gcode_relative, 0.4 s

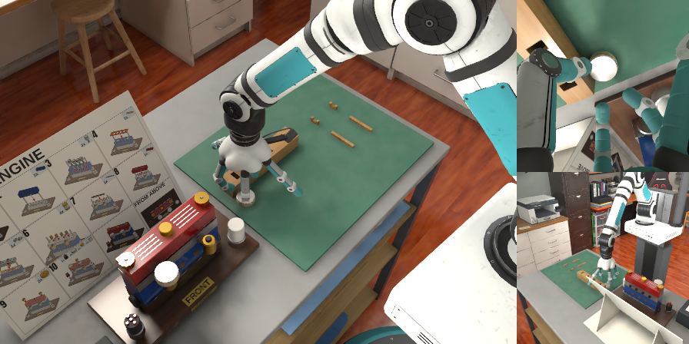R 568 163 74, 0 0 -100, -24 97 0, 49, tips 0 -32 146, 112 -36 130, 19 26 146, -19 26 147, -112 -36 129. Base. Camera 43 588 951, 47 -41 -78, -65 -76 1

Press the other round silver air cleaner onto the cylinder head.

G91 G1 X1.7 Y1.3 Z-33.2 A0.0 B0.0 C-0.5 S48.6
